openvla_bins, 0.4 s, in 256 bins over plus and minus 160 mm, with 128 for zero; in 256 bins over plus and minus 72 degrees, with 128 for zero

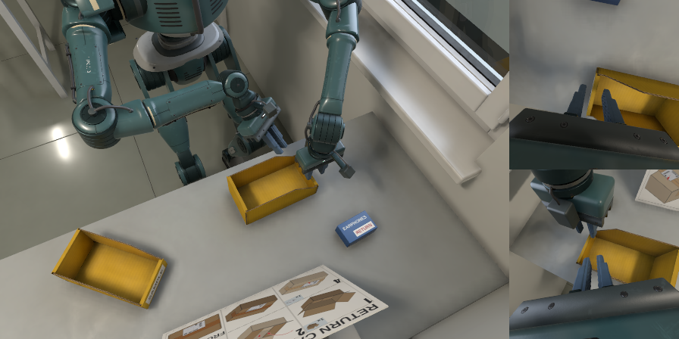R 66 -59 915, 56 66 49, -51 75 -42, 12. L 160 6 942, 3 45 89, -91 39 -17, 30. Base. Camera 907, -1 -50 -87

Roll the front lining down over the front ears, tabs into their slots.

70 152 98 127 132 131 162 127 107 110 105 138 135 162 128 128 128
